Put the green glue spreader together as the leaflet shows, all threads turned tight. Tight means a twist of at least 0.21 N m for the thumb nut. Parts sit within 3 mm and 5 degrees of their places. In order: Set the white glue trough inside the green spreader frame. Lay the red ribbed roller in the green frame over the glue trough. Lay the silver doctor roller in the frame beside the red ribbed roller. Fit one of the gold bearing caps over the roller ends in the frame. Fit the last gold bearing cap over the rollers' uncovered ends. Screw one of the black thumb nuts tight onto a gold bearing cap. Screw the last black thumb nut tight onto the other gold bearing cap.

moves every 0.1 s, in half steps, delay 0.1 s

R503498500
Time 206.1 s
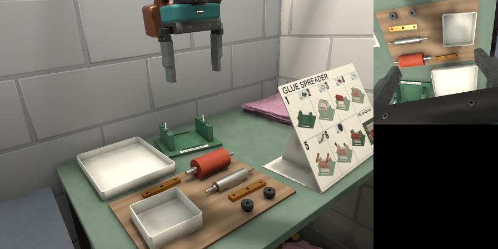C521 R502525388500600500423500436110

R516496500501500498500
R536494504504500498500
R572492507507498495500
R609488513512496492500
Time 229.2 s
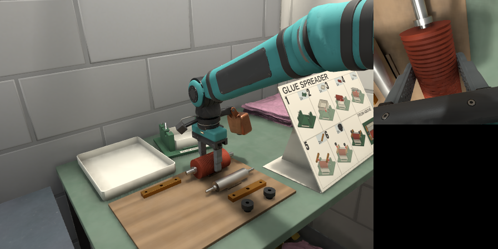C521 R509603435500600500444500583060

R494428516
R488406535500504500500
R476412571500508500500
R467434600500514500500
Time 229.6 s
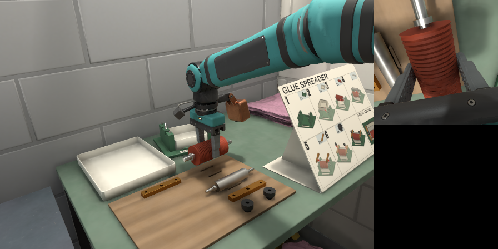C521 R507589443500600500447500585060

R460458622500516500500
R459470629500516500500
R458472630502516501500
R459476630502516501500
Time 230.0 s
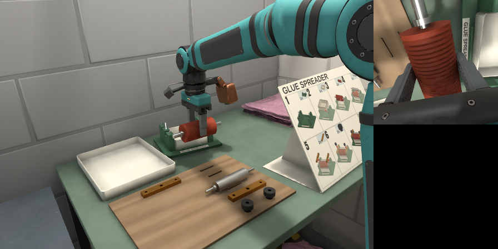C521 R499584467500600499456501590060

R458480627502516501500
R462488617502514501500
R472504582502510501500
R486516544502506501500
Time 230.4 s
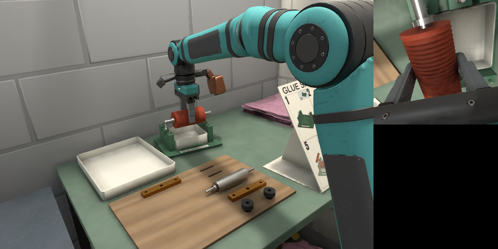C521 R493584487500600500463500593060

R496514511
hold
hold
hold
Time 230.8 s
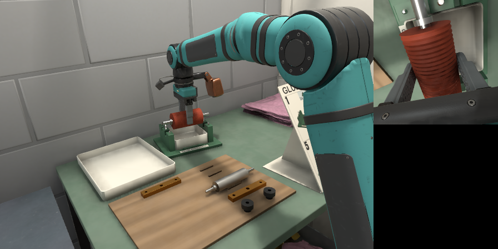C521 R492586487500600500464500593060

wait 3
R499494497
hold
hold
R499498497
R499506497
R501518498
R501526498
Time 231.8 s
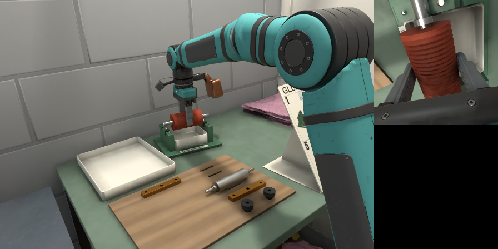C521 R492588487499600500464500593060

R501530498
R500530496
R500526496
R501520498
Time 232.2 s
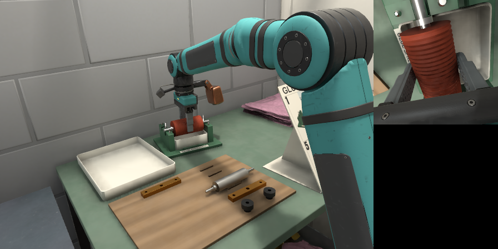C521 R492595487499600500464500593060

R501512498
R501506498498500499500
hold
hold
